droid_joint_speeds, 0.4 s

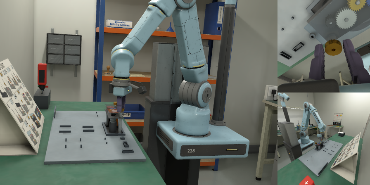R joints 58 15 -21 132 -1 40 22, 143 -338 115, 0 0 -100, -88 48 0, 29. Torso joints 497. Base. Camera 1244 -527 383, -96 23 -18, 22 97 6

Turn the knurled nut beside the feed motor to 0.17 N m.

[0.34, -0.07, 0.42, 0.08, -0.18, -0.05, -1.84, 0.60, 0.000, 0.000, 0.000, 0.000]
